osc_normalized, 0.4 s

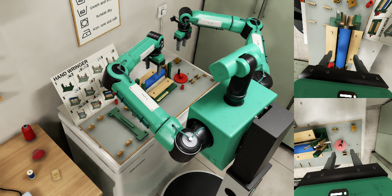R 602 -314 228, 0 0 -100, 12 -99 0, 48. L 587 -72 194, 1 0 -100, 100 9 1, 70. Camera -268 775 1267, 49 -46 -74, -67 -74 2

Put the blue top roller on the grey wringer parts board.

[-0.001, 0.002, 0.001, 0.000, 0.000, 0.000, 0.13, -0.015, -0.034, -0.016, 0.003, 0.003, 0.035, -0.28]
